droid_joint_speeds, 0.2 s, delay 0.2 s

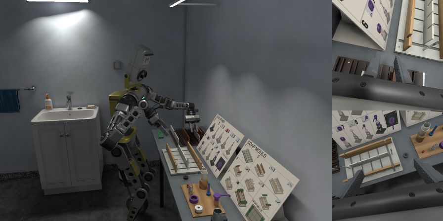R joints -13 58 50 138 -99 97 13, 342 -365 1079, 62 14 -77, 23 -97 0, 110. L joints 49 37 -54 100 -105 63 -23, 490 48 920, 23 -63 -74, -94 -34 -1, 30. Torso joints 422. Base. Camera 572 -1724 1620, -16 94 -29, 99 17 0

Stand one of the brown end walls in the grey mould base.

[0.00, 0.00, 0.00, 0.00, 0.00, 0.00, 0.00, 0.00, -0.06, 0.36, 0.24, -0.33, 0.53, 0.12, -0.73, 0.72, 0.000, 0.000, 0.000, 0.00]
